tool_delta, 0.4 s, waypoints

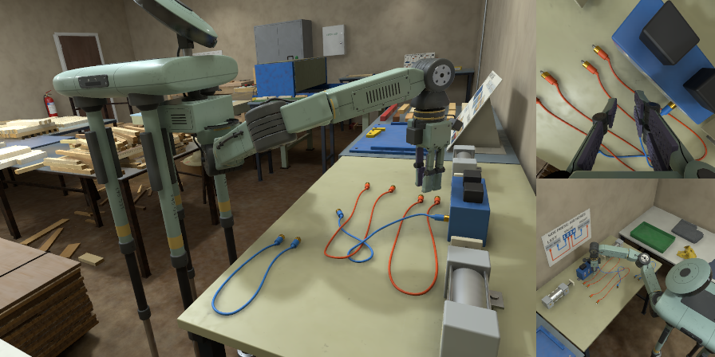R 351 310 770, 2 100 1, 26 0 -96, 28. Base. Camera 1255, -3 33 94, 100 9 0

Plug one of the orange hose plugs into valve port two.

R532457521502501437500 B500500500
